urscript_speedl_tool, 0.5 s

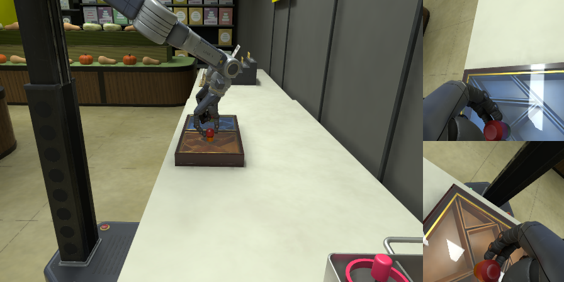R -3 362 1026, 26 97 -3, -96 26 10, 24, tips 14 27 124, 25 67 126, 6 65 124, -10 40 61, -21 39 55. L 5 362 1253, 15 97 -21, 56 -26 -78, 24, tips 16 -28 124, 23 -66 125, 6 -67 125, -10 -40 61, -21 -40 55. Base. Camera 445, 0 36 93, 100 -1 0

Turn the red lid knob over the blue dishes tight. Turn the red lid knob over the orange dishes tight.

speedl(in_tool([0.001, -0.003, 0.002, 0.01, 0.51, 1.92]), a=5) # right
rq_move(231) # right
set_thumb([0.004, 0.010, -0.005]) # right
set_index([-0.001, -0.003, -0.002]) # right
set_middle([0.000, -0.004, -0.002]) # right
set_ring([-0.002, 0.002, -0.008]) # right
set_little([-0.001, 0.003, -0.006]) # right
speedl(in_tool([-0.001, 0.006, 0.003, 0.00, -0.52, 1.91]), a=5) # left
rq_move(231) # left
set_thumb([-0.001, -0.012, -0.004]) # left
set_index([0.000, 0.002, 0.000]) # left
set_middle([0.000, 0.003, 0.000]) # left
set_ring([0.000, -0.002, -0.007]) # left
set_little([-0.001, -0.002, -0.005]) # left
set_base([0.000, 0.000, 0.000])
